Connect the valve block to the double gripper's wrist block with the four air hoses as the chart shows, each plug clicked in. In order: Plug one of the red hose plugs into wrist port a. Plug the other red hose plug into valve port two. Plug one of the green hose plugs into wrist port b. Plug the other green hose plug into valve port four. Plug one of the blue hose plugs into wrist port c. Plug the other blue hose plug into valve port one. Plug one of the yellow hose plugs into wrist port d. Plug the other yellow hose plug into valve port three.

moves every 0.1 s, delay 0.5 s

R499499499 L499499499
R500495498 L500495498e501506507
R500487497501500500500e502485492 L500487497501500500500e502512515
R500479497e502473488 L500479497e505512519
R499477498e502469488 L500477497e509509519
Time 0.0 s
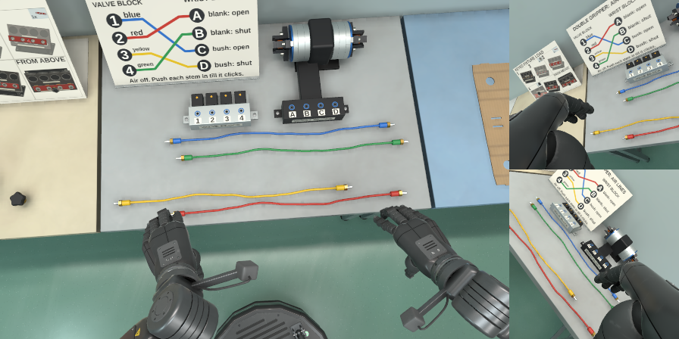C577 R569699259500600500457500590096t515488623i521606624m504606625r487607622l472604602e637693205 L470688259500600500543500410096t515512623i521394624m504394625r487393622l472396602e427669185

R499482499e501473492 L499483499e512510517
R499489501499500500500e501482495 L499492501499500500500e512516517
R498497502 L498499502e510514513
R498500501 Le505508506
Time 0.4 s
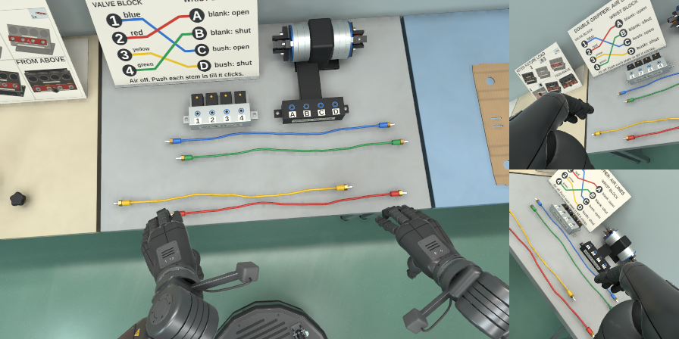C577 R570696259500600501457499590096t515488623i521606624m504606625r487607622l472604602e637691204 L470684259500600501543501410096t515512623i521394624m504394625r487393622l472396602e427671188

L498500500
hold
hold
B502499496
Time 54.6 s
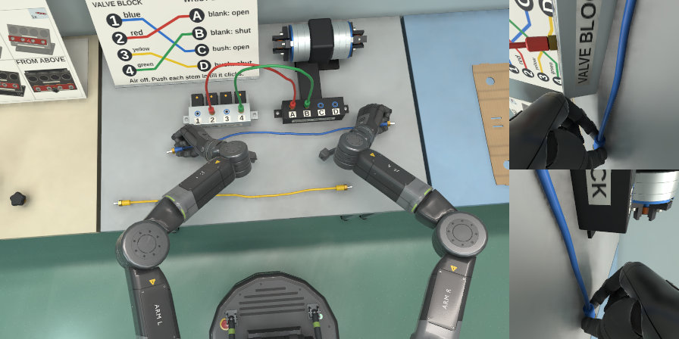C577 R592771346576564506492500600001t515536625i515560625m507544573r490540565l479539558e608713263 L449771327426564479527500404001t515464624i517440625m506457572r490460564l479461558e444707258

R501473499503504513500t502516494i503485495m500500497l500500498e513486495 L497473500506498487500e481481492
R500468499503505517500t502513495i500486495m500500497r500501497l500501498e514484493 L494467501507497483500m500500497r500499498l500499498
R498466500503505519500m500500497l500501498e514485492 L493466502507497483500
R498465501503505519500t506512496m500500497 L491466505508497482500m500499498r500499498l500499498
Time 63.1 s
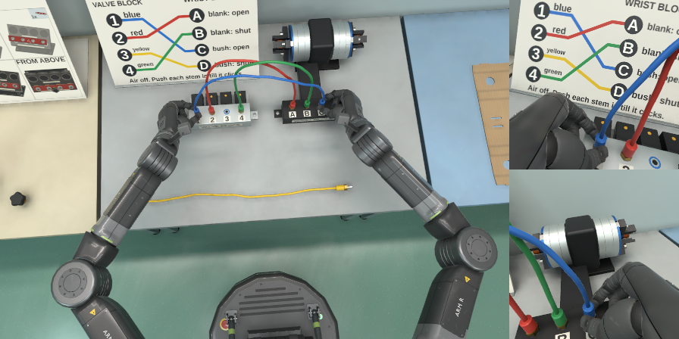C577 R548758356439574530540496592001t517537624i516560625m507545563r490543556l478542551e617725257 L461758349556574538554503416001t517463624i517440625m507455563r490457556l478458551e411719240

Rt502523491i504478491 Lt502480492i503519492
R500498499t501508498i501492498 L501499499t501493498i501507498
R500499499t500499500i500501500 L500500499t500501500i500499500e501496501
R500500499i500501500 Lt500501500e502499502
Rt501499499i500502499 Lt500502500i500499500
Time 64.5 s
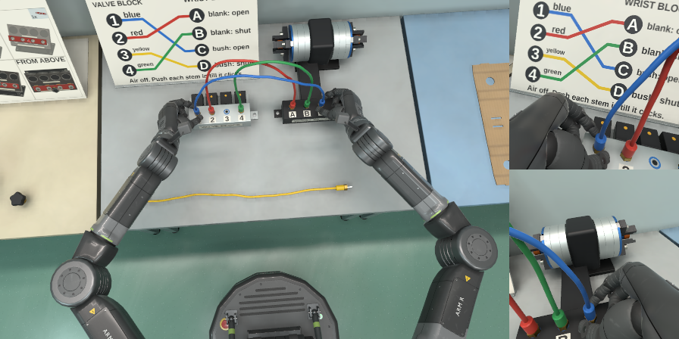C577 R548758356439574530540496592013t517528624i515567625m507545565r490543557l478541552e617725257 L461758349556574538554503416012t516472624i516433625m507455565r490458557l478459552e411718240

hold
R503495497m500500502 L497495496m499500501
R508489494 L491487492
R512483489500500497500m500500501 L484480485499501503500m500501501
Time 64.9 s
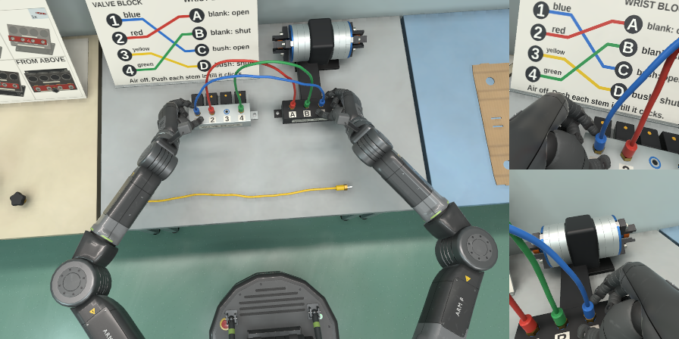C577 R548759356439574529540496592016t515525624i515569625m506544571r490540564l479539557e617725257 L461758349556574538554503416016t515475624i515431625m507455571r490460564l479461558e411718240

R514481483499499492500 L479479478497502509500
R512482480497497487500 L478482476495503515500m500501501e486479487
R509487480496496484500 L481488478494504517500e490479490
R505491481496495482500 L484492480493505518500m500500501
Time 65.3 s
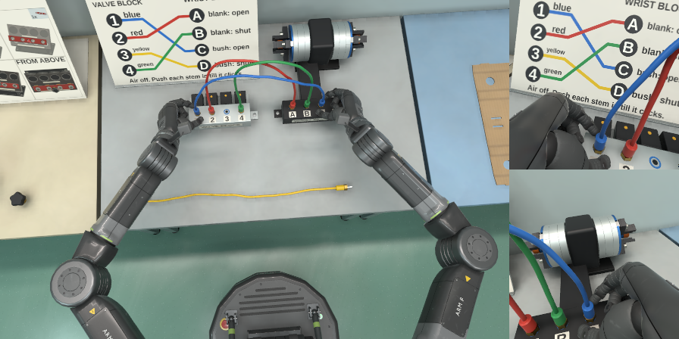C577 R548758355439574529540496592016t515525624i515569625m506544573r490540566l478539559e617725256 L461758349556574538554503416016t515475624i515431625m506455572r490460566l479461559e411718239

R504495480496496481500e499483503 L485496480493505518500
R502495480497496480500e498482503 L487496479494505519500
R501496479497495480500 L487498478494504519500
R500497478496495481500 L487499478493504518500
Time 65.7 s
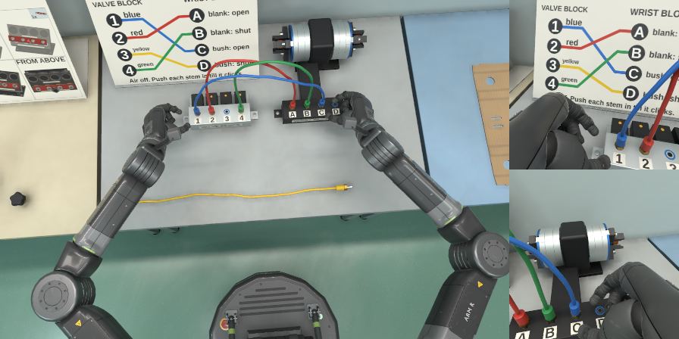C577 R554752350447580527538493592016t515525624i515569625m506544574r490540566l478539559e623720254 L452751341548581534552506415016t515475624i515432625m506456573r490460566l479461559e404712233

R500499478496496481500 L487500478493504518500
R500500479496496481500 L487500479494504518500
R499500479496496481500 L487500479494504518500
R499501479496496481500 L487501478493504518500
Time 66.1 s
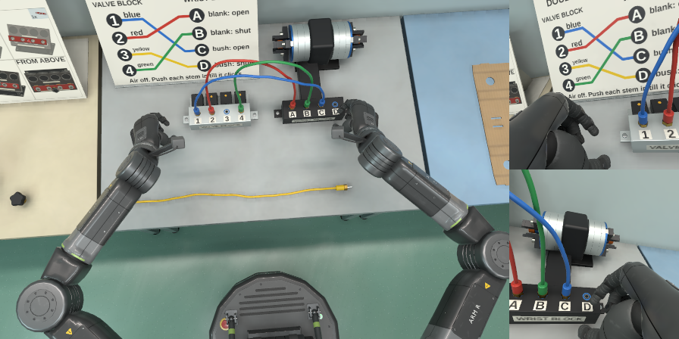C577 R556750342469593521530489595016t515525624i516569625m506544574r490540566l478539559e623713254 L445749333527593523544510411016t515475624i515432625m506456574r490460566l479461559e402706231

R499501479496496481500 L488501478493504518500
R498501479496495481500e487488507 L488501478494504518500e499492498
R499501479496495481500 L487501479494505518500
R499502479496496481500 L487501479493505518500
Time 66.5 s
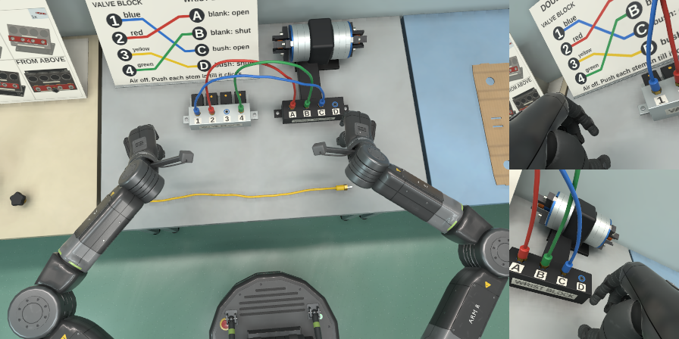C577 R558750331498599514519487597016t515525624i516569625m506544574r490540566l478539559e620708257 L438750322499599513535512407016t515475624i515432625m506456574r490460566l479461559e400702228

R499502478496496481500 L487502478493504518500
R499502479496496481500 L488502478494504518500
R500503479496496481500 L487502478494504519500
R500505479497496481500 L487503478494504519500
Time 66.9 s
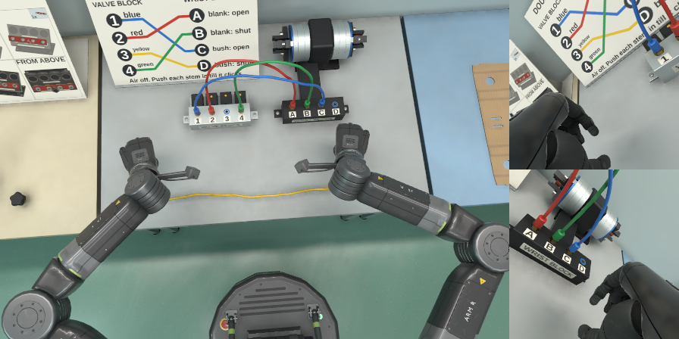C577 R558750324521597510511487599016t515525624i516569625m506544574r490540566l478539559e617704259 L432750314477597505527511404016t515475624i515432625m506456574r490460566l479461559e399700226

R500506479497496481500e481492507 L488504478493504518500e499497498
R500509478496496481500e478486507 L487508477493504517500e498499496
R500512477496496483500e476486506 L485512476494503516500e496502495
R500515481497497487500e479489505 L486516478496502513500
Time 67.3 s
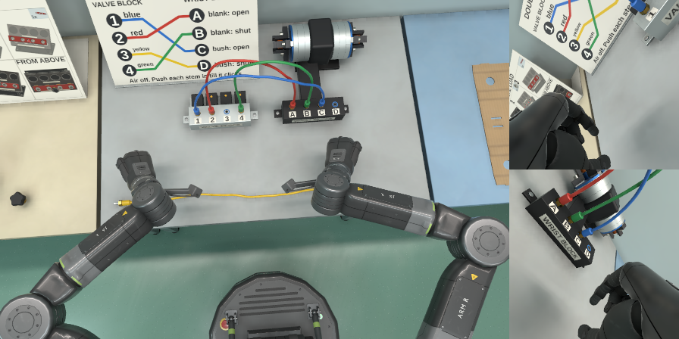C577 R558751315546588507501491600016t515525624i516569625m506544574r490540566l478539559e611701261 L426751305453588499518508402016t515475624i515432625m506456574r490460566l479461559e398698225

R501516488499499493500e482493504 L492517486498501507500
R501512495500500498500e490495502 L497514493
Re496498501
hold
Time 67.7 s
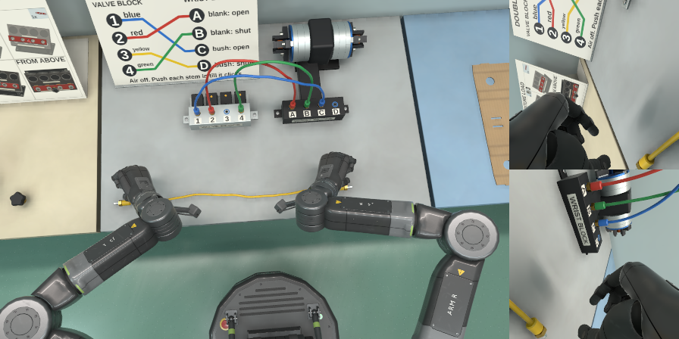C577 R559754307568573507494496600016t515525624i516569625m506544574r490540566l478539559e603698264 L419753296432573495510503401016t515475624i515432625m506456574r490460566l479461559e397698223

hold
hold
hold
hold
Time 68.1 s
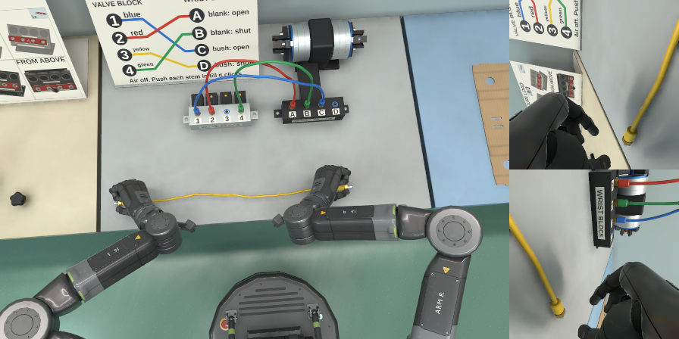C577 R560760301577564507491500600016t515525624i516569625m506544574r490540566l478539559e596695266 L414760290424564494508500400016t515475624i515432625m506456574r490460566l479461559e396701221

R501499500
hold
hold
hold
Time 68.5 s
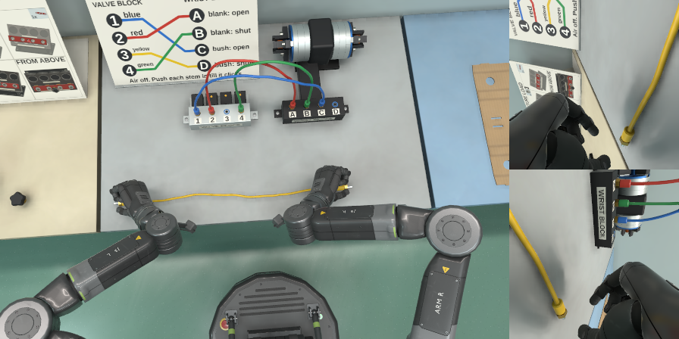C577 R559760301576564507491500600016t515525624i516569625m506544574r490540566l478539559e596694266 L414760290424564494508500400016t515475624i515432625m506456574r490460566l479461559e396701221

R501503499 L502503500
R501507498 L503507500500501500500
R501514498500501500500 L503513500
R501518498500502500500 L503517500
R501520498 L503519500
R501518498 L502518500e504506506
